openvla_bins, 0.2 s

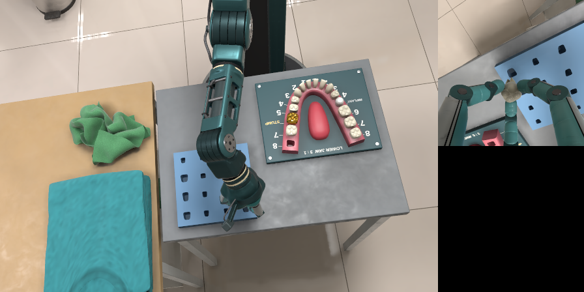R 66 134 1047, 12 37 92, -62 -70 36, 23, tips 0 -20 152, 16 10 152, -18 10 152. Base. Camera 1110, -12 -36 -92

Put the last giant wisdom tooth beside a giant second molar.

141 110 131 123 115 94 14 128 128 128 128 128 128 128 128 128 128 128 128
